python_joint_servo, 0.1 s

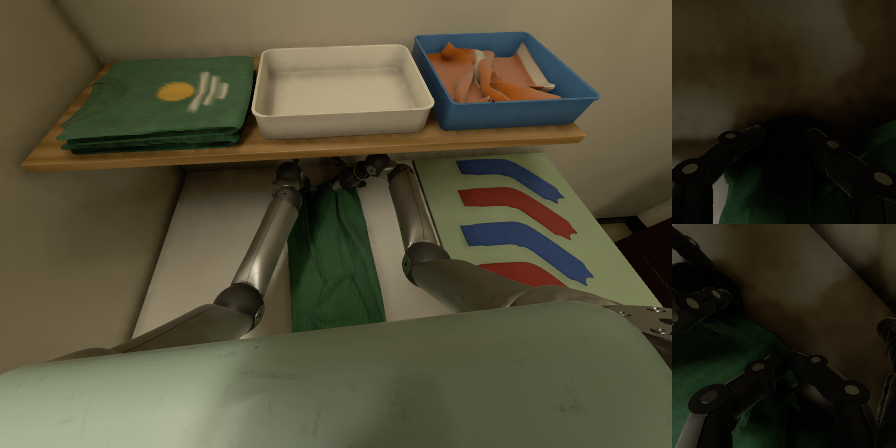R joints 32 -3 8 59 -55 -54 79, 706 -59 786, 39 54 -74, 84 -54 5, 0, tips 0 -5 144, 23 77 145, 0 7 148, -23 89 140. L joints 24 -8 -19 72 16 -67 87, 696 58 771, 49 -6 -87, -13 -99 -1, 28, tips 0 23 145, 23 -102 129, 0 -22 147, -23 -102 129. Torso joints 747. Base. Head -6 59. Camera 123 -8 1458, 51 -6 -86, -11 -99 0
right.servo_j([0.556, -0.055, 0.144, 1.027, -0.951, -0.941, 1.383])
right.gripper.move(0.000)
right.move_thumb(0.000, -0.005, 0.144)
right.move_index(0.023, 0.077, 0.145)
right.move_middle(0.000, 0.007, 0.148)
right.move_ring(-0.023, 0.089, 0.140)
left.servo_j([0.418, -0.133, -0.339, 1.261, 0.271, -1.175, 1.527])
left.gripper.move(0.028)
left.move_thumb(0.000, 0.023, 0.145)
left.move_index(0.023, -0.102, 0.129)
left.move_middle(0.000, -0.022, 0.147)
left.move_ring(-0.023, -0.102, 0.129)
torso.move(0.747)
base.move(0.000, 0.000, 0.000)
head.move(-0.110, 1.026)

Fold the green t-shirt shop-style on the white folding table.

right.move_thumb(0.000, 0.025, 0.123)
right.move_index(0.023, 0.078, 0.145)
right.move_middle(0.000, -0.041, 0.107)
left.servo_j([0.422, -0.135, -0.338, 1.253, 0.270, -1.171, 1.527])
left.gripper.move(0.027)
left.move_index(0.023, -0.103, 0.129)
